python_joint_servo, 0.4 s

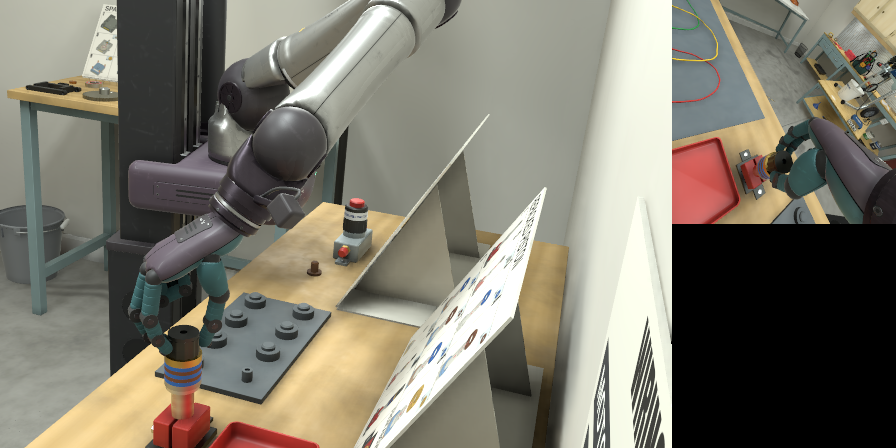R joints 29 57 -64 98 20 42 66, 117 -499 135, 1 0 -100, -90 -44 -1, 27, tips 15 23 124, 24 64 125, 6 65 125, -10 42 56, -22 41 51. Torso joints 752. Base. Camera 354 -1195 536, -11 93 -34, 99 15 8
arm.servo_j([0.499, 0.998, -1.117, 1.704, 0.356, 0.733, 1.154])
arm.gripper.move(0.027)
arm.move_thumb(0.015, 0.023, 0.124)
arm.move_index(0.024, 0.064, 0.125)
arm.move_middle(0.006, 0.065, 0.125)
arm.move_ring(-0.010, 0.042, 0.056)
arm.move_little(-0.022, 0.041, 0.051)
torso.move(0.752)
base.move(0.000, 0.000, 0.000)

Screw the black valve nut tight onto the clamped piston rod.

arm.servo_j([0.698, 1.239, -1.206, 1.265, 0.517, 1.542, 1.910])
arm.gripper.move(0.012)
arm.move_thumb(0.017, 0.042, 0.120)
arm.move_index(0.022, 0.056, 0.122)
arm.move_middle(0.006, 0.055, 0.121)
arm.move_ring(-0.010, 0.043, 0.055)
arm.move_little(-0.021, 0.041, 0.052)
